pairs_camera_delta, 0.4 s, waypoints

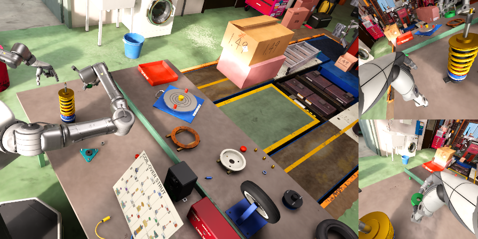R -533 -201 1641, -51 48 71, 46 -55 70, 23, tips 15 23 122, 17 75 123, 7 48 68, -11 47 60. L -803 -232 1706, -5 85 53, -77 31 -56, 65, tips 10 4 134, 16 -106 135, 7 -47 80, -11 -43 71. Base. Camera 2171, 21 -70 -68

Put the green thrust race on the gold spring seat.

R: position x=-98 y=-21 z=-81 rotation rx=+1.1 ry=-5.9 rz=-5.5 grip=-15 thumb thumb_x=+0 thumb_y=+9 thumb_z=-2 index index_x=+1 index_y=-9 index_z=-3 middle middle_x=+0 middle_y=+0 middle_z=+1 ring ring_x=+0 ring_y=+0 ring_z=+0 | L: position x=+0 y=+0 z=+0 rotation rx=+0.1 ry=+0.0 rz=+0.0 thumb thumb_x=+0 thumb_y=+1 thumb_z=+0 index index_x=+0 index_y=-1 index_z=+0 middle middle_x=+0 middle_y=+0 middle_z=+0 ring ring_x=+0 ring_y=+0 ring_z=-1 | base forward=+0 left=+0 turn_left=+0.0
